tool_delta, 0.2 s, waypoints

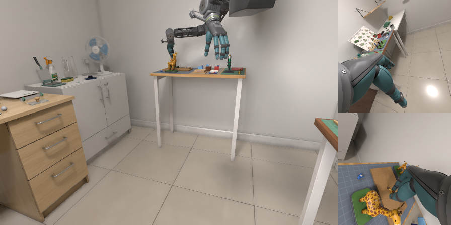R 22 102 1817, 25 97 4, -21 1 98, 2, tips 15 34 125, 16 57 126, 7 44 67, -10 42 60. L 183 45 820, -7 100 4, -26 -6 96, 96, tips 15 12 123, 21 -106 124, 4 -106 125, -13 -107 122. Base. Camera 1063, -1 34 94, 100 3 0

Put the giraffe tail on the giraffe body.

R521485497506499523498t501507498i501493498m499500499r500500500 L500500500500500500500 B500500500
